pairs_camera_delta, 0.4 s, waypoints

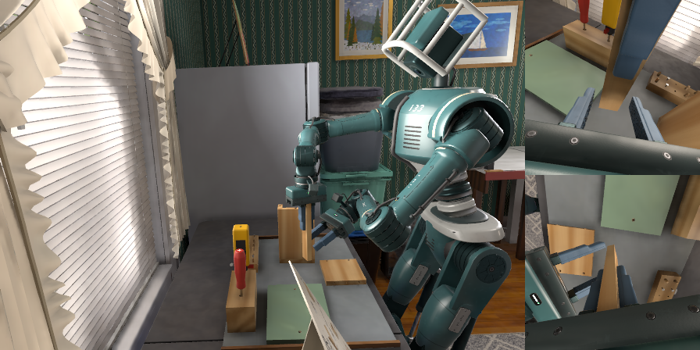R 131 149 1133, 4 97 23, -94 12 -33, 14. L 152 204 1153, -79 59 -17, -35 -20 92, 52. Base. Camera 1351, -4 -97 -23

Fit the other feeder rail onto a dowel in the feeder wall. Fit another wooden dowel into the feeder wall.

R: position x=-9 y=-43 z=+6 rotation rx=+0.1 ry=+3.5 rz=+0.8 grip=-14 | L: position x=+41 y=-29 z=-27 rotation rx=+0.0 ry=+0.5 rz=+0.1 | base forward=+0 left=+0 turn_left=+0.0
